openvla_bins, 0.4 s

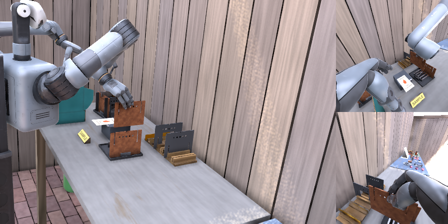R -177 -40 1654, 43 77 47, 56 19 -81, 0, tips 17 40 123, 24 54 125, 6 52 124, -13 49 121. L -452 -227 1784, 9 99 -11, -95 5 -31, 96, tips 17 13 122, 29 -106 123, 6 -107 125, -18 -107 121. Camera 751, 10 -94 -33

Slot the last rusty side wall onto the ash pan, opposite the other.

85 169 145 128 128 128 0 128 128 128 128 128 128 128 128 128 128 128 128 128 128 128 128 128 128 255 128 128 128 128 128 128 128 128 128 128 128 128
